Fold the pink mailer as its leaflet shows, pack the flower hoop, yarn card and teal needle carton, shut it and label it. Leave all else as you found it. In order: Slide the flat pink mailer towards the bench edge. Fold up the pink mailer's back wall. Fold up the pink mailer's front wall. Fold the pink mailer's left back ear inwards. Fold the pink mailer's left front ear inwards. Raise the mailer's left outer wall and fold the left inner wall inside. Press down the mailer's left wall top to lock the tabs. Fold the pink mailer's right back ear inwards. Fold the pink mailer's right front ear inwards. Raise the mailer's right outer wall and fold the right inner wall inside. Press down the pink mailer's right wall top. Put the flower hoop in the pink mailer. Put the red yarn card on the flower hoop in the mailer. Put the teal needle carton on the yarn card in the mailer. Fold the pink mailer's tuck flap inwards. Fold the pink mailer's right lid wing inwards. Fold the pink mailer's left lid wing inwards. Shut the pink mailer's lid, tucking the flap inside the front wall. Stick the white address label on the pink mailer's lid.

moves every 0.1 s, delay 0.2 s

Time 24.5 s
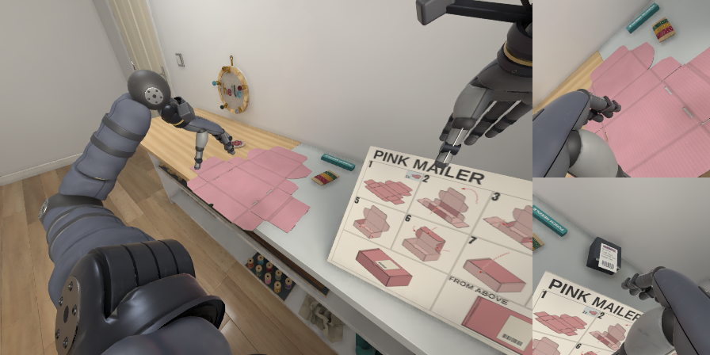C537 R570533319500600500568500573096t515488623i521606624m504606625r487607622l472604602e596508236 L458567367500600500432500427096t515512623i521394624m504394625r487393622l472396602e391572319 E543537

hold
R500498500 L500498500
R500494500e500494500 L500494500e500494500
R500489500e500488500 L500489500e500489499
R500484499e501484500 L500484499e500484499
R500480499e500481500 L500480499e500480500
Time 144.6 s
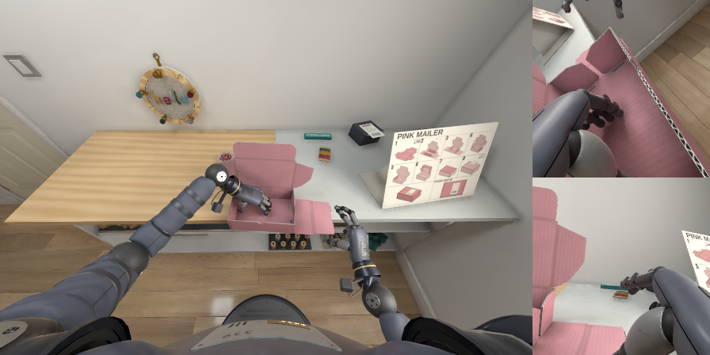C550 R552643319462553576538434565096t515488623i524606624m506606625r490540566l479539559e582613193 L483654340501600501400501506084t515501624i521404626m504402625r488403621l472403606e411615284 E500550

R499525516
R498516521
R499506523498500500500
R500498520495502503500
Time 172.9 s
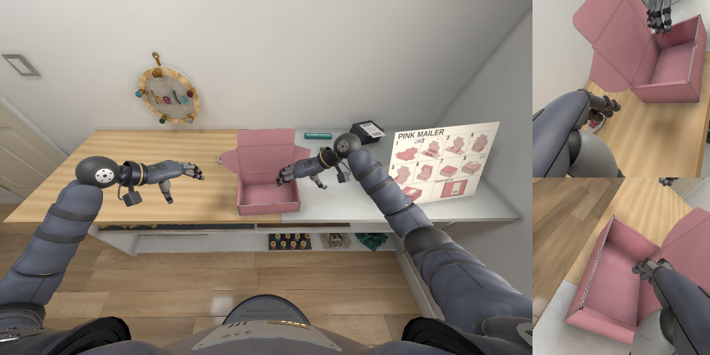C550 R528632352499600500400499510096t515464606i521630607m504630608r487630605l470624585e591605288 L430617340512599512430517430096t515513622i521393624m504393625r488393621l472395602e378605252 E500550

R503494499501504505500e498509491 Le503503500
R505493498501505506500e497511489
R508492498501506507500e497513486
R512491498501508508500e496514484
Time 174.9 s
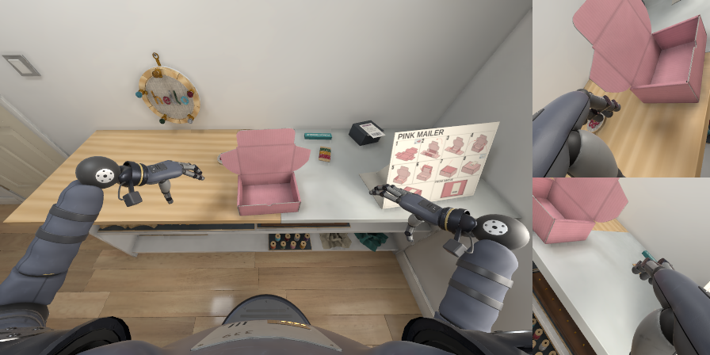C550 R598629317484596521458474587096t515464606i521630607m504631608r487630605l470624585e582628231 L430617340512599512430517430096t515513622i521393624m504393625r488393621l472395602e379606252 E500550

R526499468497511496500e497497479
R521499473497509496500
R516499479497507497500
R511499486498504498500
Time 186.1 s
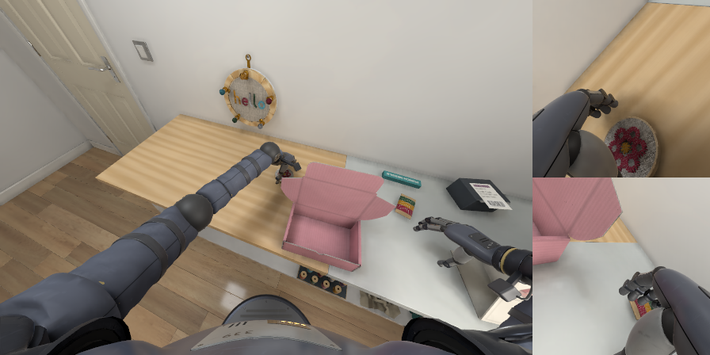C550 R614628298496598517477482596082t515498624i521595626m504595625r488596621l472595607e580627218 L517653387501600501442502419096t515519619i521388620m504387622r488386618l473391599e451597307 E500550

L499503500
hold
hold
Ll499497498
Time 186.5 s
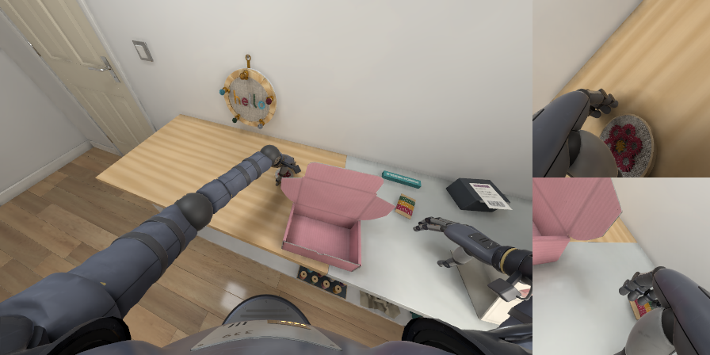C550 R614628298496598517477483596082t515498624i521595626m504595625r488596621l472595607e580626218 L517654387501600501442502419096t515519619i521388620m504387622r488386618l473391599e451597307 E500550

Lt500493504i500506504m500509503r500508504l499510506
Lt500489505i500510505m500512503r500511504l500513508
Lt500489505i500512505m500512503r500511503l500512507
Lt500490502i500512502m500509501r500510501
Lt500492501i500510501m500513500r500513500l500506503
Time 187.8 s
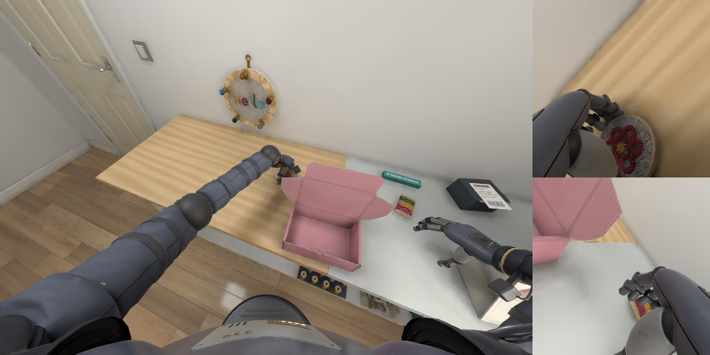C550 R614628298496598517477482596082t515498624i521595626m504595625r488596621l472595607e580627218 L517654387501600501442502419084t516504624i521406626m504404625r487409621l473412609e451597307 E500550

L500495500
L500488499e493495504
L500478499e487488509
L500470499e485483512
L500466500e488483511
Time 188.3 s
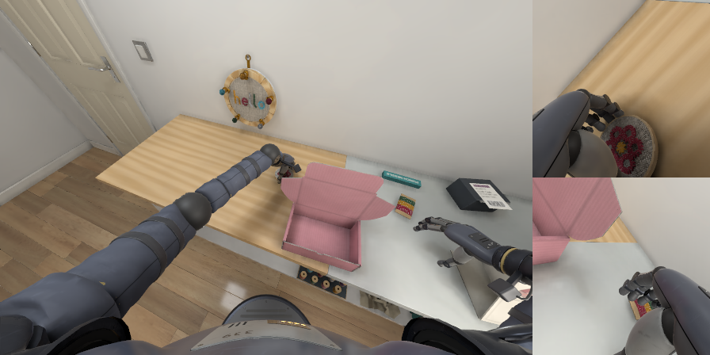C550 R614628298496598517477482596082t515498624i521595626m504595625r488596621l472595607e580627218 L517651387501600502442502419084t516504625i521406626m504404625r487410621l473412609e447595309 E500550

L500467500
L500479500
Lt498485501
hold
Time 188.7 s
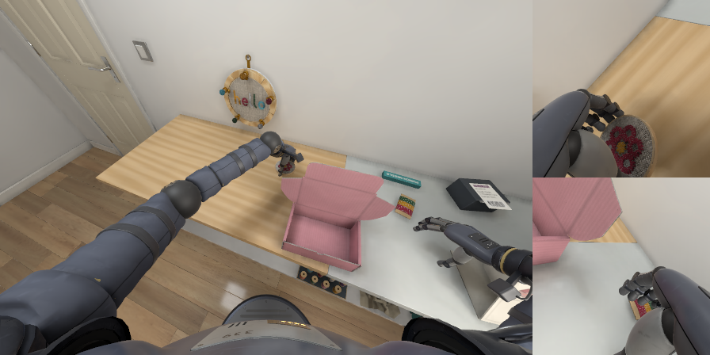C550 R614629298496598517477482596082t515498624i521595626m504595625r488596621l472595607e580627218 L517637387501600502442502419084t516504625i521406626m504404625r487410621l473412609e444589312 E500550

hold
L483495488500505500500
L467489475500510500500
L458488470500512500500
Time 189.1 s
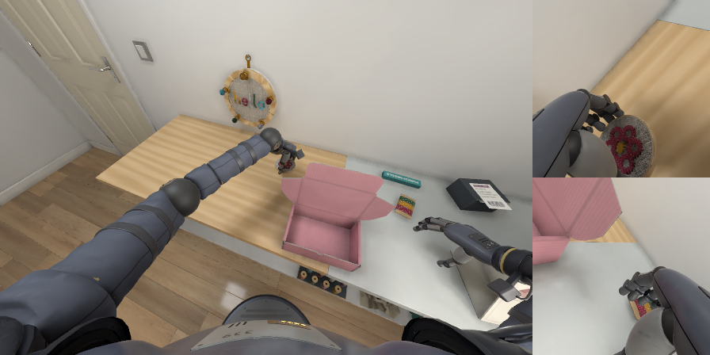C550 R614629298496598517477483596082t515498624i521595626m504595625r488596621l472595607e580627218 L517636386501600501441502419084t515504624i521406626m504404625r487410621l473412609e439590312 E500550

L459488470499512500500
L461488471499512500500
L463489470499512500500t500485502i499507501
L468491466499512500500
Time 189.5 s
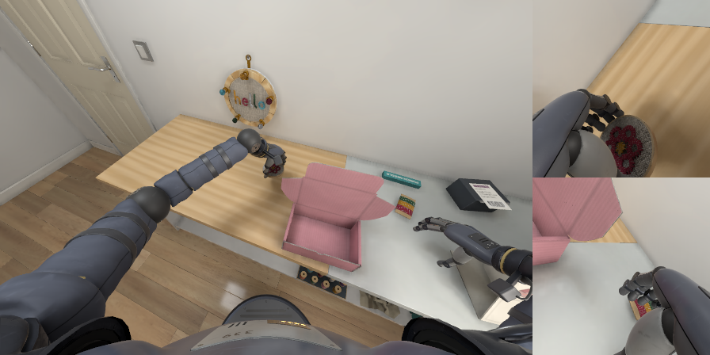C550 R614628298496598517477482596082t515498624i521595626m504595625r488596621l472595607e580627218 L500631374501600502428502431084t514504624i521406626m504404625r487410621l473411609e417593307 E500550

L475494461499512500500e462497483
L483497455499512500500
L489500452499512500500
L491500451499512501500
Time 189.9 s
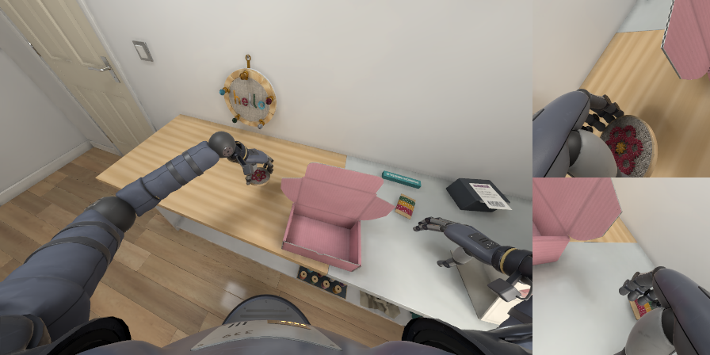C550 R614628298496598517477482596082t515498624i521595626m504595625r488596621l472595607e580627218 L487627355502600501415502447084t515504625i521406626m504404625r487410621l473411609e400593299 E500550

L491500450499512501500
L491500450499512500500
L494501452500512500500
L508501462500512500500
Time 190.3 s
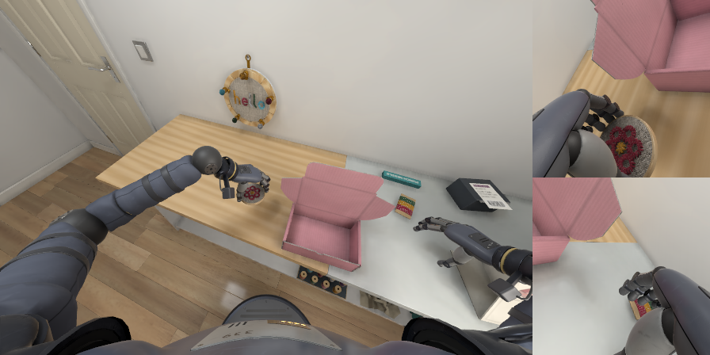C550 R614628298496598517477482596082t515498624i521595626m504595625r488596621l472595607e580627218 L483627336501600501408502461084t515504625i521406626m504404625r487410621l473411609e390593290 E500550

L524500473499512500500
L538501483499512500500
L546501490499512500500
L548500493499512500500
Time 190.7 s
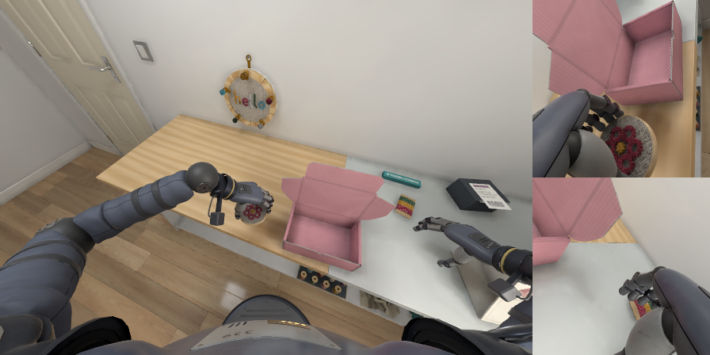C550 R614628298496598517477482596082t515498624i521595626m504595625r488596621l472595607e580627218 L490627321502600501402502478084t515504625i521406626m504405625r487410621l473411609e394596292 E500550

L548500492500511500500t501485501i499507500
L548500492500511500500
L549501492500511500500
L549501492500512499500
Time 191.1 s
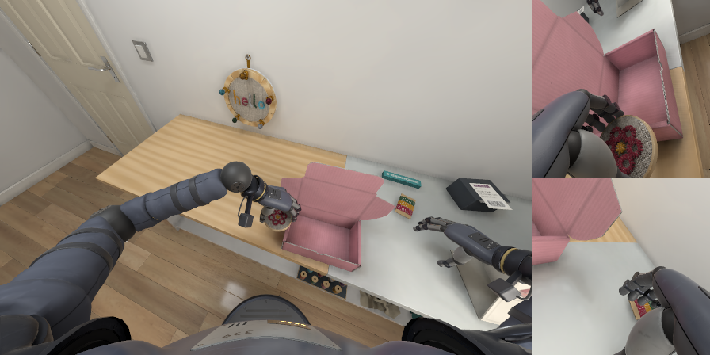C550 R614628298496598517477483596082t515498624i521595626m504595625r488596621l472595607e580627218 L514628317501600499400501498084t515504624i521406626m504405625r487410621l473411609e414598302 E500550

L548500492500512499500
L548500492501511500500
L545502492501510500500
L527515495500507499500
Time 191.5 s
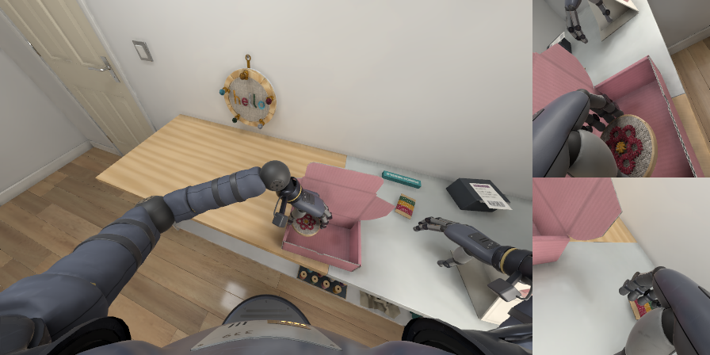C550 R614628298496598517477483596082t515498624i521595626m504595625r488596621l472595607e580627218 L533628314501600499401501514084t516504624i521406625m504405625r487410621l473411609e435598307 E500550

L508527499
L499533500
L498533501t499485502r501503500
L499531500
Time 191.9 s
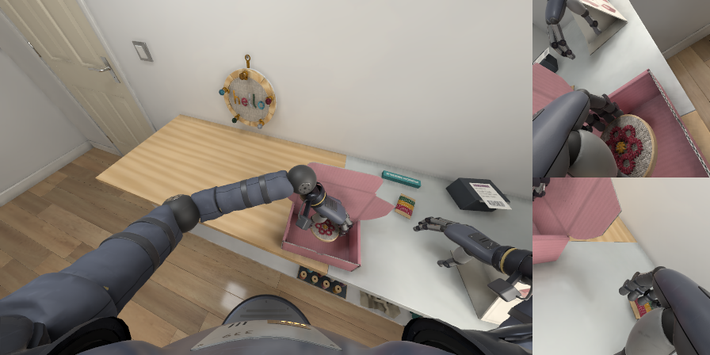C550 R614628298496598517477482596082t515498624i521595626m504595625r488596621l472595607e580627218 L542636312501600499403501523084t516504624i521406625m504405625r487410621l473410609e442601305 E500550

L500527500
L500519500
L499513500
L499510500
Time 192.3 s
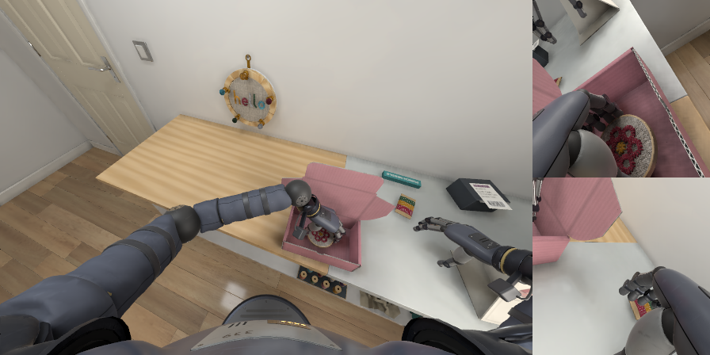C550 R614628298496598517477482596082t515498624i521595626m504595625r488596621l472595607e580627218 L542649313502600499403502522084t515504625i521406625m504405625r488410621l473410609e442605302 E500550

L500509500
L500506500
hold
hold
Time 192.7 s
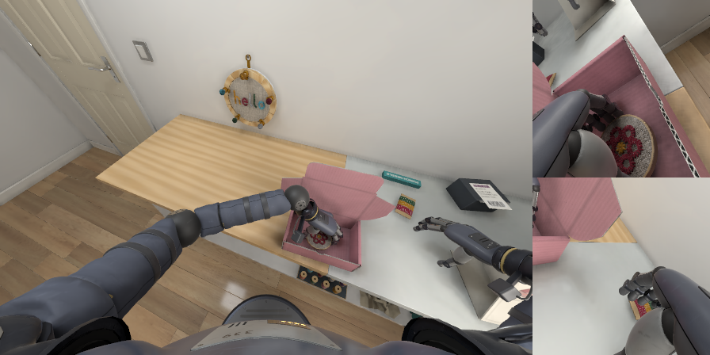C550 R614628298496598517477482596082t515498624i521595626m504595625r488596621l472595607e580626218 L542654313502600499403502522084t515504625i521406625m504405625r488410621l473410609e442607300 E500550

Lt499492501i500504501m500503500r500501500l500499500
Lt501500500i500501500m500501500r500501500l500501500
Lt500502500i500498500m500498500r500499500l500499500
Lt500502500i500497500m500497500r500497500l500497499
Lt500503500i500496500m500495500r500495500
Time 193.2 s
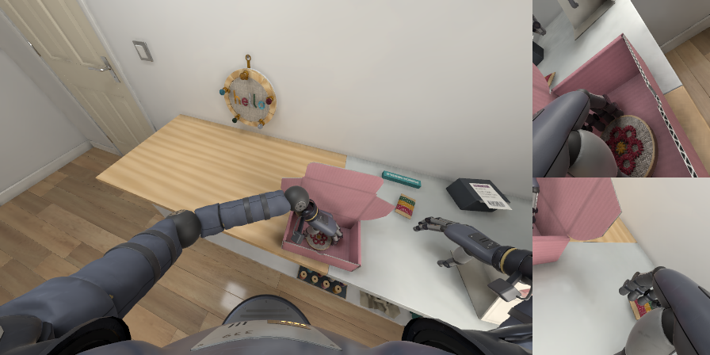C550 R614628298496598517477482596082t515498624i521595626m504595625r488596621l472595607e580627218 L542654313502600499403502522087t516506624i521405625m504404625r487410621l473410609e442607300 E500550

Lt500507498i500493500m500490500r500488500l500490496
Lt500509497i500493499m500489500r500486500l500491496
Lt500508497i500494499m500491500l500492496
Lt500502499m500495499r500495500l499494497
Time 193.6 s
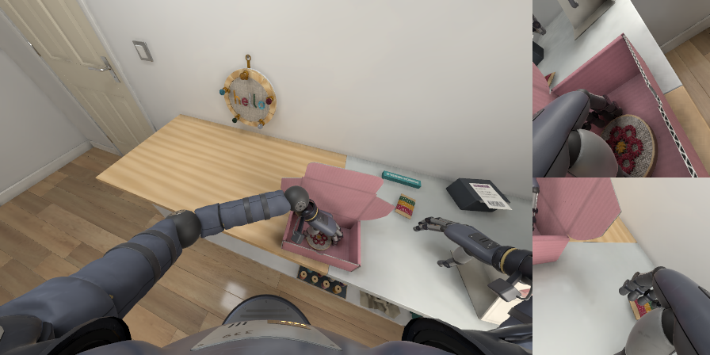C550 R614628298496598517477482596082t515498624i521595626m504595625r488596621l472595607e580627218 L542654313502600499403502522096t515512623i521397625m504394625r487398621l473402605e442607300 E500550

Lt500498501m500501500
L500496499m500503500e499496504
L500490500
L500482501
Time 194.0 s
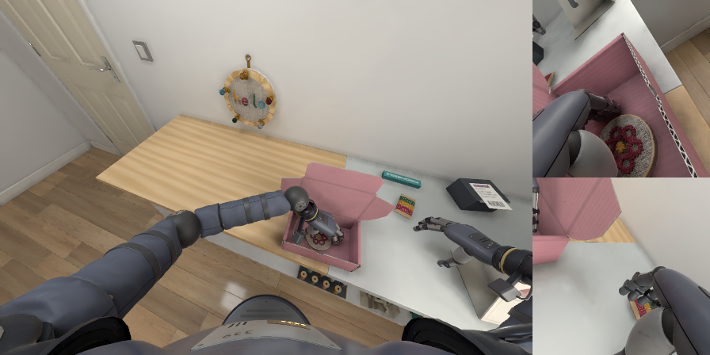C550 R614628298496598517477482596082t515498624i521595626m504595625r488596621l472595607e580626218 L542653312502600499403502522096t515513623i521394624m504393625r487393621l472396602e442606301 E500550

L500475500t500499500
L500469499
L500466500
R501502507499498499500 L500464500
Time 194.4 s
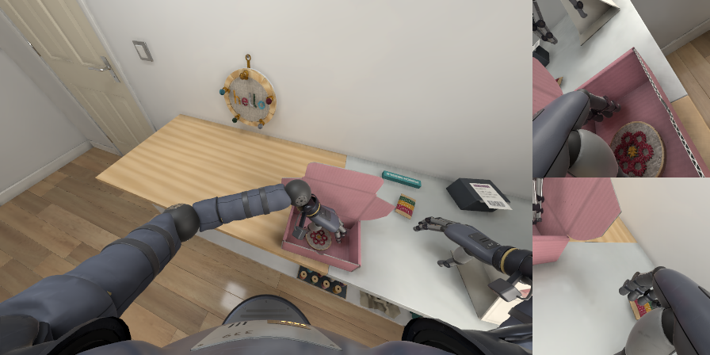C550 R614628298496598517477482596082t515498624i521595626m504595625r488596621l472595607e580626218 L542641313502600499403502522096t515512623i521394624m504393625r487393621l472396602e442602304 E500550

R504507519498494497500 L500464500
R507509528497491496500 L489473501500496500500
R507510530497489496500 L469487505501490499500
R506510530497489496500 L453497507501486498500
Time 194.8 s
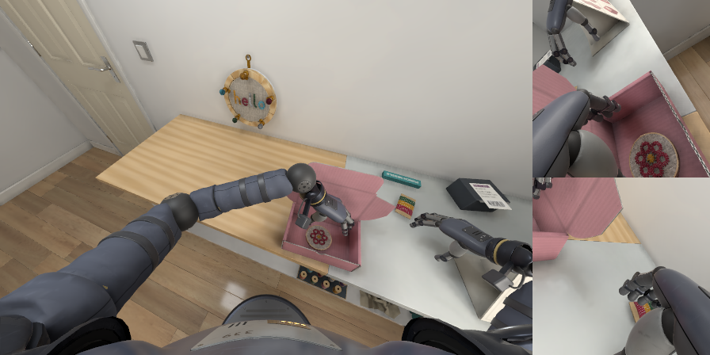C550 R616632307499599513466487593082t515498624i521595626m504595625r488596621l472595607e585625223 L538628313502600500402502518096t515512623i521394624m504393625r487393621l472396602e440597308 E500550

R505509529497490496500 L448500507500485498500
R506509529498490496500 L449500506500485498500
R510510528498490497500e516492526 L451500506501485498500
R513510526498490497500 L451500507501485499500
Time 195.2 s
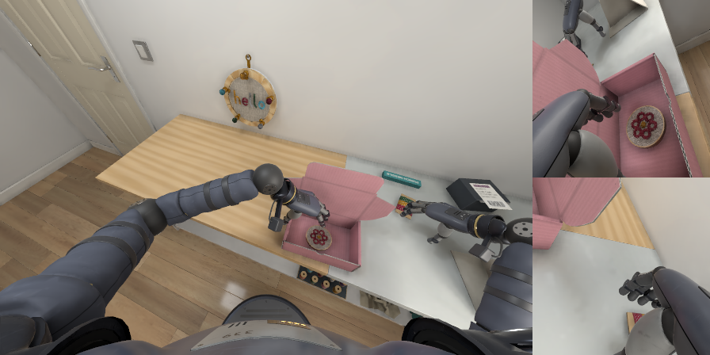C550 R619635318502600509453493588082t515498624i521595626m504595625r488596621l472595607e596621233 L519627316505600502400505498096t515512623i521394624m504393625r487393621l472396602e418600302 E500550

R514509525499490498500 L451500507500485499500
R515509524500489498500 L450500507500485498500
R516509524500489498500 L451499508500485498500
R516509524500489499500 L454497513501485499500
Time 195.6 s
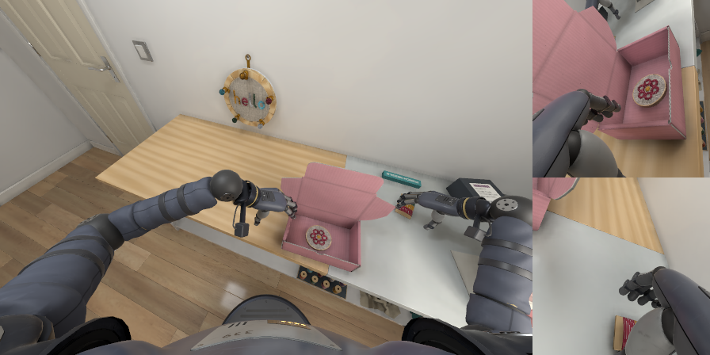C550 R625640330504600507439497579082t515498624i521595626m504595625r488596621l472595607e603616245 L497627319508600504404509474096t515512623i521394624m504393625r487393621l472396602e396599290 E500550

R516509525500489499500 L458494522501485499500
R516509525500489498500 L460491527500485498500
R517510525499489498500 L461490529500484498500
R513507518499492499500 L461491529501484498500
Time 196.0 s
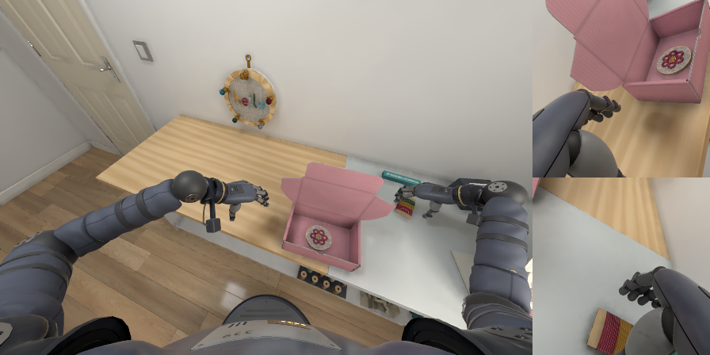C550 R632644341505600507426499567082t515498624i521595626m504595625r488596621l472595607e609608259 L478624328509599507413512453096t515512623i521394624m504393625r487393621l472396602e381593280 E500550

R506502508500496499500 L460491529501485499500
L460490528501485499500
L461489528501485498500
L461490528501485498500
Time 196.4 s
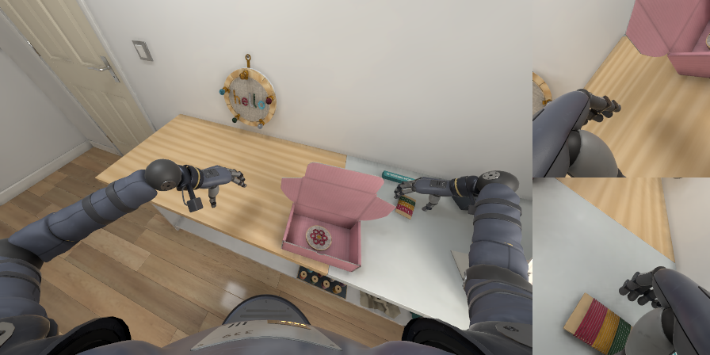C550 R635646346505600507421500561082t515498624i521595626m504595625r488596621l472595607e610603267 L460620341510599511427515434096t515512623i521394624m504393625r487393621l472396602e373587273 E500550

L460491529501485498500
L469493522501488499500
L486497509
L498499502500499500500
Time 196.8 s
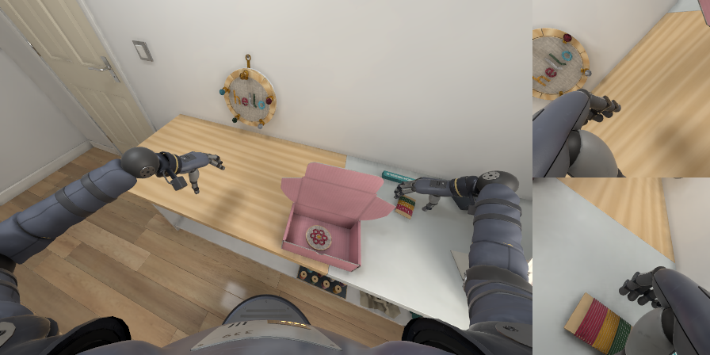C550 R635646346506600507421500561082t515498624i521595626m504595625r488596621l472595607e610603267 L443616353510598514444517419096t515512623i521394624m504393625r487393621l472396602e370582269 E500550

L501500500
Le499496501
hold
hold
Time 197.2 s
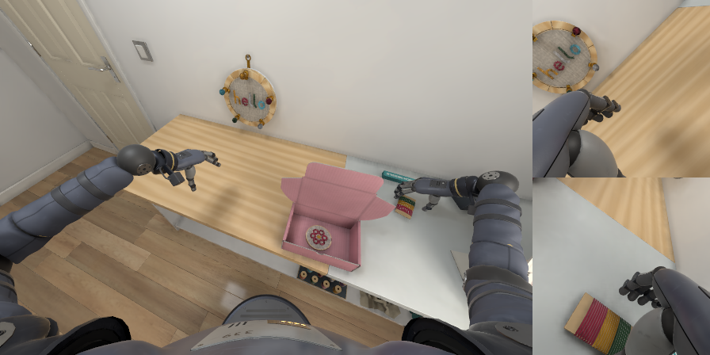C550 R635646346505600507421500561082t515498624i521595626m504595625r488596621l472595607e610603267 L443616353510599514444517419096t515512623i521394624m504393625r487393621l472396602e369582270 E500550

hold
hold
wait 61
R501508499500501500500
R503515499
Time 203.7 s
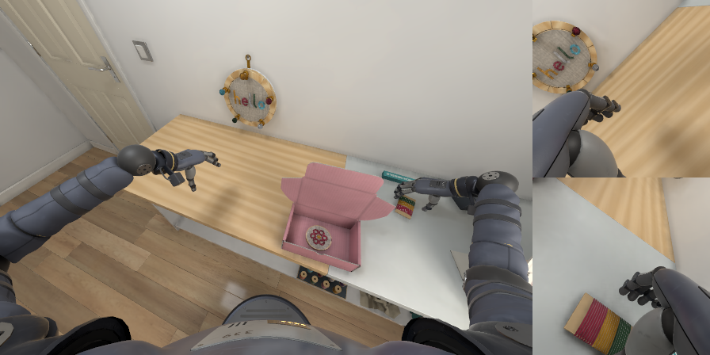C550 R635646346505600507421500561082t515498624i521595626m504595625r488596621l472595607e610603267 L443616353510599514444517419096t515512623i521394624m504393625r487393621l472396602e369581270 E500550

R502515499
R501511500
R500509500
R499507500
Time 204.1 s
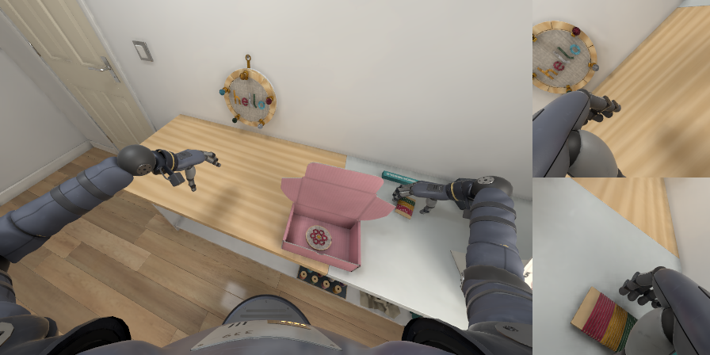C550 R636652345505600507421500562082t515498624i521595626m504595625r488596621l472595607e609604267 L443616353510599514444517419096t515512623i521394624m504393625r487393621l472396602e369581270 E500550

R500505500
hold
R500500500
hold
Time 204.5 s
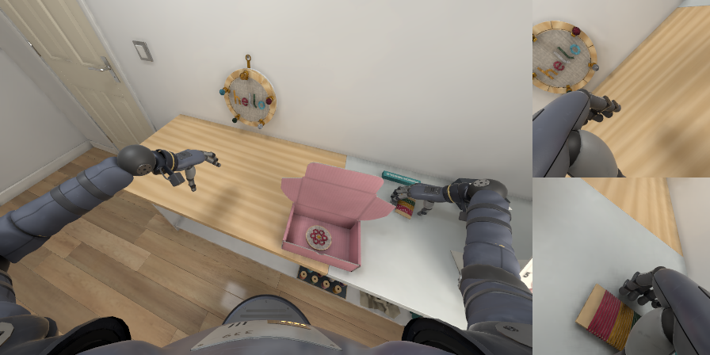C550 R636654345505600507421500562082t515498624i521596626m504595625r488596621l472595607e609604267 L443616353510598514444517419096t515512623i521394624m504393625r487393621l472396602e369581270 E500550

hold
hold
hold
hold
Ri500499499
hold
hold
Ri500501500
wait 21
Rt500509500i500490500m500492500r500492500l500493502
Rt500514500i500486500m500488500r500488500l500488502
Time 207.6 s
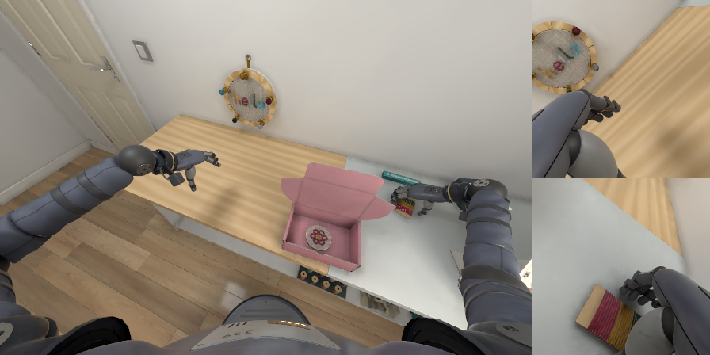C550 R636654345506600507421500562082t515499624i521595625m504595625r488596621l472595607e609604267 L443616353510599514444517419096t515512623i521394624m504393625r487393621l472396602e369581270 E500550

Rt500513500i500486500m500488500r500488500l500488501
Rt500512500i500486500m500488500r500488500l500491500
Rt500511500i500487500m500488500r500488500l500490500
Rt500499500i500499500m500492500r500492500l500497500
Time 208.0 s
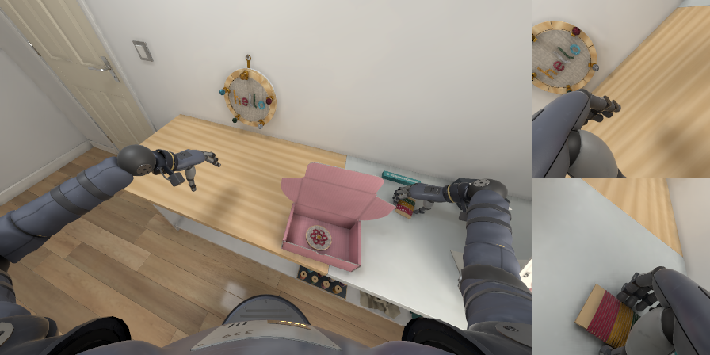C550 R636654345505600507421500562054t515512624i521581625m504582625r488583622l473581609e609604267 L443616353510598514444517419096t515512623i521394624m504393625r487393621l472396602e369581270 E500550

Rt500505500i500499500m500502500r500499500
Rt500513499i500498500m500502499r500499500
Rt500518498i500495500
Rm500498499r500499500
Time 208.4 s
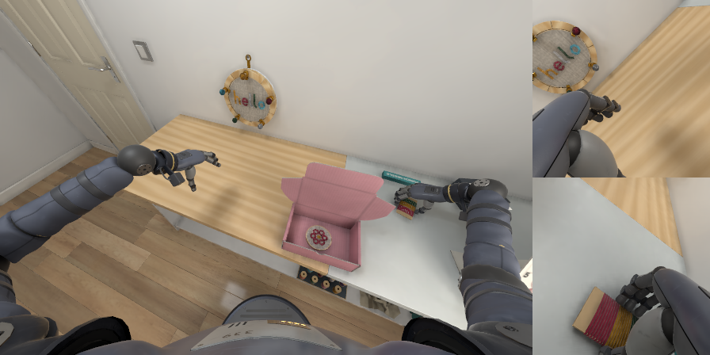C550 R636654345506600507421500562052t516512624i521579625m504580625r487579622l473578609e609604267 L443616353510598514444517419096t515512623i521394624m504393625r487393621l472396602e369581270 E500550

Rt500516498i500492499m500495499l500498500
Ri500491499m500494499
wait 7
R499496500
R498489501t499515498m500496500
R499478501
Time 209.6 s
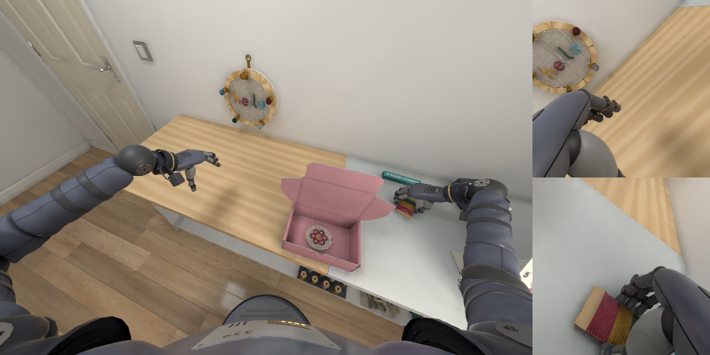C550 R636654345505600507421500562051t516513624i521579625m504580625r487580622l472576609e609604267 L443616353510598514444517419096t515512623i521394624m504393625r487393621l472396602e369581270 E500550

R500472500
R500481500
R500493500
hold
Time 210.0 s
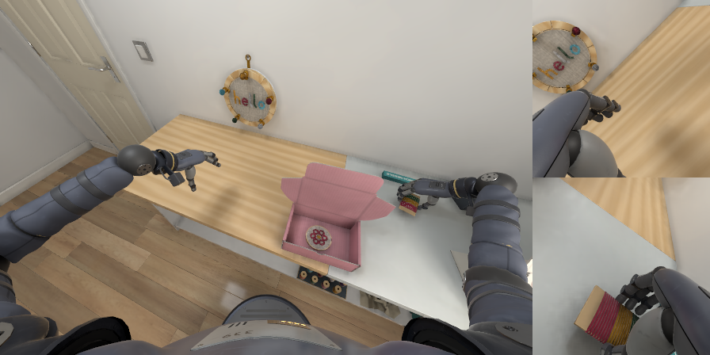C550 R636645346506600507421500562051t515513624i521579625m504580626r487580622l472576609e611603266 L443616353510599514444517419096t515512623i521394624m504393625r487393621l472396602e369581270 E500550

hold
hold
hold
hold
